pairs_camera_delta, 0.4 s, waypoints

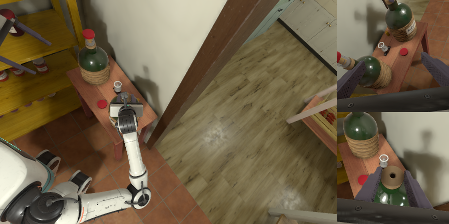R -204 -73 849, -23 -44 87, 96 1 26, 50. L -538 -230 735, 54 34 77, -33 93 -18, 128. Camera 1058, 25 -40 -88

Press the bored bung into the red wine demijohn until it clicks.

R: position x=+4 y=+5 z=-14 grip=+48 | L: position x=+15 y=+1 z=+12 rotation rx=-5.6 ry=-6.4 rz=-13.1
